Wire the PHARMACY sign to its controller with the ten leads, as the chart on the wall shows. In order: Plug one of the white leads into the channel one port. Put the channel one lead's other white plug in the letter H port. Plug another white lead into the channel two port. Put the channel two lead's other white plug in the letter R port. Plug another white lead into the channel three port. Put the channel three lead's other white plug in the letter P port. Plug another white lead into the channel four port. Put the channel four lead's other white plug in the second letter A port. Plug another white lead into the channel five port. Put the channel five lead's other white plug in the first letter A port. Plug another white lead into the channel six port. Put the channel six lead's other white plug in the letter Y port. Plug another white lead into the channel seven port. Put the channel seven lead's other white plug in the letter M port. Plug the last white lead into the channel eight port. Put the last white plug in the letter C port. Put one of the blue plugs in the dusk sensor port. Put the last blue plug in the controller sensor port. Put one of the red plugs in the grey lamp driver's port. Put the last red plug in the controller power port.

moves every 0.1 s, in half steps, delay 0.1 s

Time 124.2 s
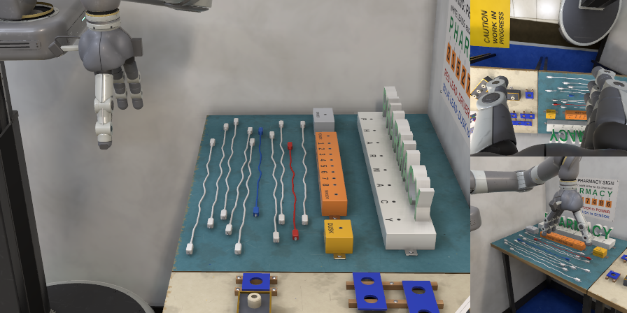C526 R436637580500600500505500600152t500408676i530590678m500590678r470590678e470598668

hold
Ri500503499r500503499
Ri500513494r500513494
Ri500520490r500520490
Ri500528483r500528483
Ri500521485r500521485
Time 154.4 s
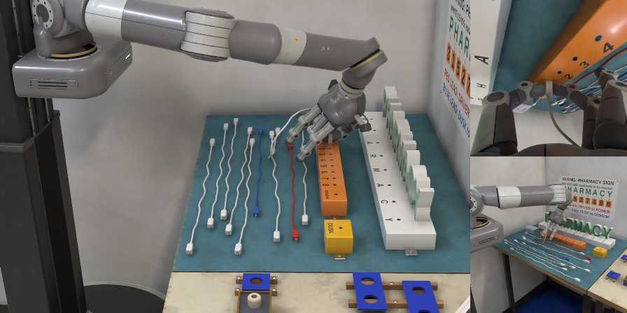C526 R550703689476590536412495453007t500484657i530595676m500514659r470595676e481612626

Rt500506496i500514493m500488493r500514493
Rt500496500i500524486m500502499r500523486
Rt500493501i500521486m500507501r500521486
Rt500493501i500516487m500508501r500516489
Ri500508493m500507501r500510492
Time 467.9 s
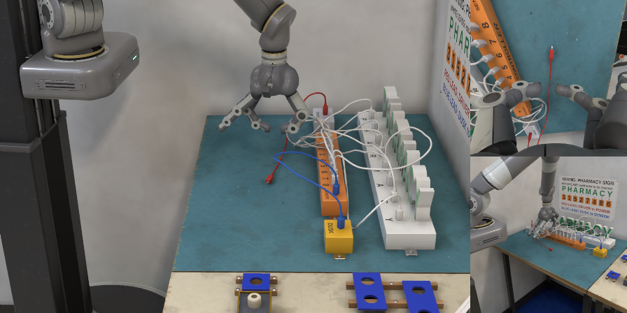C526 R516685666501600501404500529021t500477658i530624657m500521660r470623659e457551619

R483574472501500504500e521552475
R493568488e528546491
R499554498e527536499
R498530501e517520502
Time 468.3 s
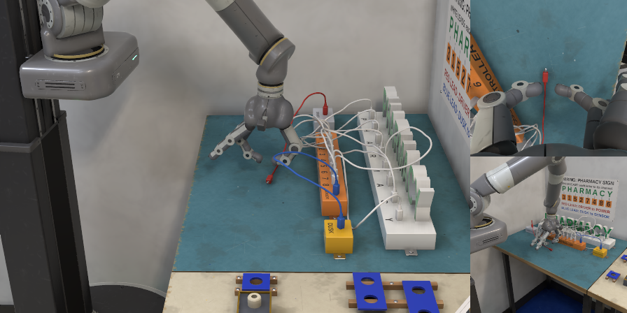C526 R511702656495600502404494528021t500477658i530624657m500521660r470623659e460562613

Re507506502
R500500500
hold
R500502500
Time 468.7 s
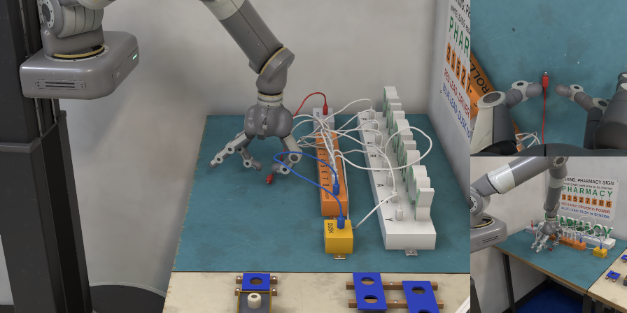C526 R510706657495600502404495529021t500477658i530624657m500521660r470623659e462564613

R503514500
R507530502
R507536502
R504530502
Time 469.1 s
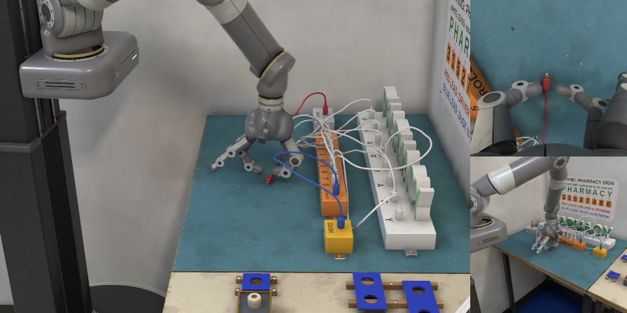C526 R511709657495600502404495529021t500477658i530624657m500521660r470623659e464567613

R500516500
R497506500
hold
hold
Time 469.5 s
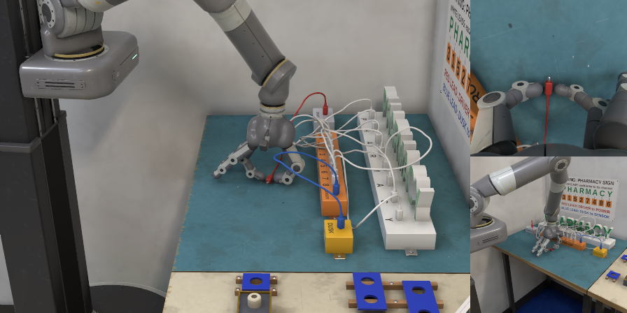C526 R512713657496600502404495529021t500477657i530624657m500521660r470623659e466569614

Rt500504501m500495500r500502498
hold
Rm500495500
Rt500503501m500495500
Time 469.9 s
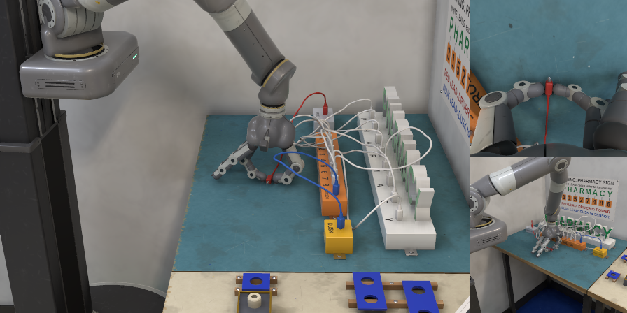C526 R512714657496600502404496529015t500480657i530624657m500518660r470622659e466569614

Rm500495500
Rt500498501m500499500
Rt500499500i500498502m500497498r500501499
Rt500501499i500493506m500495497r500497502
R498496501i500493506r500493506
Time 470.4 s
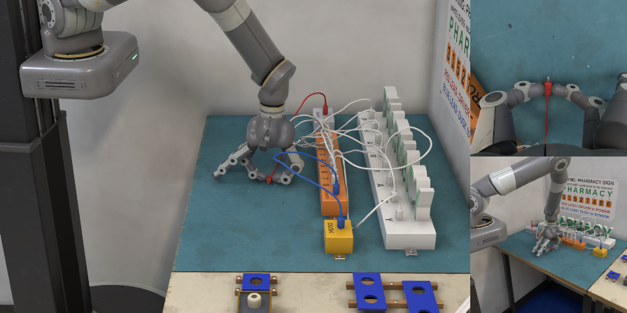C526 R512714657496600502404495529010t500481657i530624658m500514660r470621660e466569614

R498480501t500503500i500492506m500495498r500492506
R502456506i500492506r500494504e483476501
R511432514498498501500t500504499i500492506m500495498r500495503e479462506
R517418522498496501500i500492505r500494504
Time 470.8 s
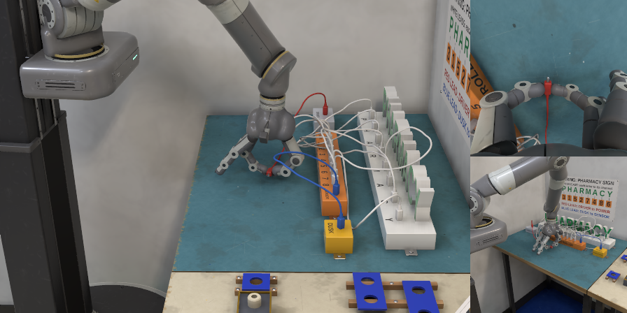C526 R512707658495600502404495529009t500481657i530614666m500514660r470611668e464566614

R519412528501494502500i500492505r500492505
R522412531501494502500i500492505m500494497
R527414535500492500500i500492505e488464520
R537428547500486500500i500492504r500497501
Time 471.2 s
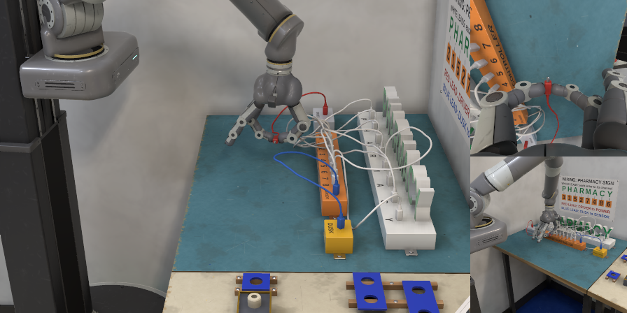C526 R517687664495600501403495524009t500482657i530604672m500514660r470603673e460555618

R551452564501480502500
R560476580501474502500r500497501
R567490588498470501500i500497501r500496502
R565494589500468500500r500495502e564542549
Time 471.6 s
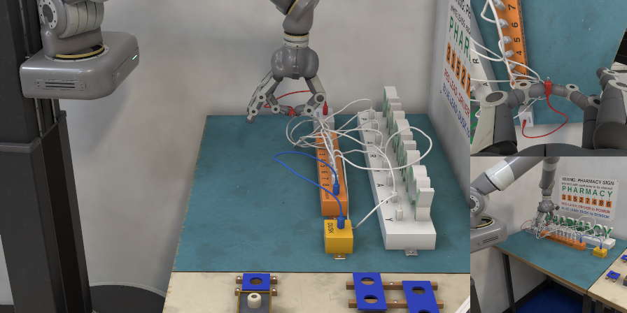C526 R528678679494600500400494507009t500482657i530597675m500514660r470600674e465555625

R564494587502468499500e560546547
R564496584500470497500e556544555
R565496586499470498500e555544563
R564500584499472498500e551546564
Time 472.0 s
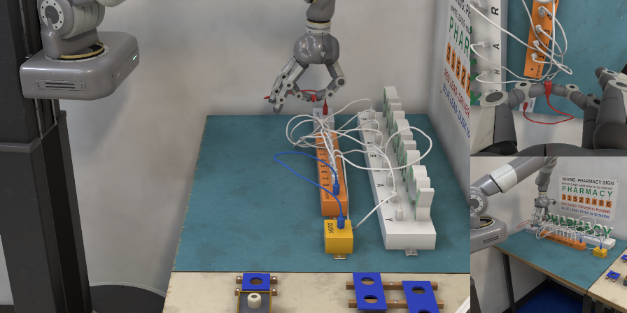C526 R541677696494600499401494486009t500482657i530595676m500514660r470595676e479564637

R558512577500476497500
R547532562502482499500
R532554541
R523568525500498497500
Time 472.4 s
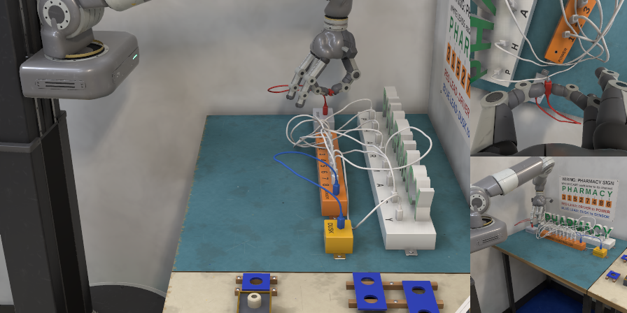C526 R554680712494600498406493468009t500482657i530595676m500514660r470595676e490576651

R518570519
R515566519
R512560516
R509542511
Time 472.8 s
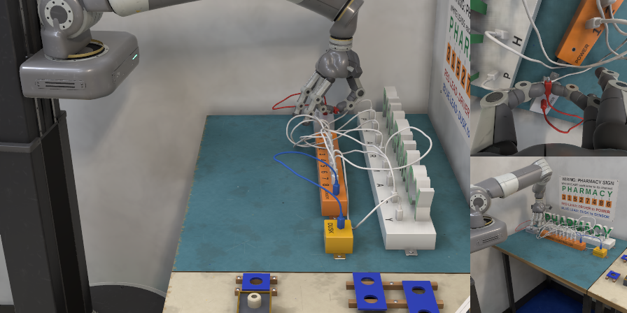C526 R558697718494600498406493466009t500482657i530595676m500514660r470595676e495587658

R504518505
hold
hold
hold
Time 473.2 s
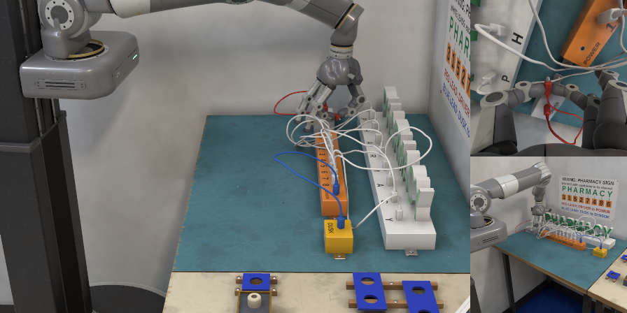C526 R559701720495600498406494467009t500482657i530595676m500514660r470595676e496591661

hold
R500512500
R500524500e502522496
R500526497e503522498
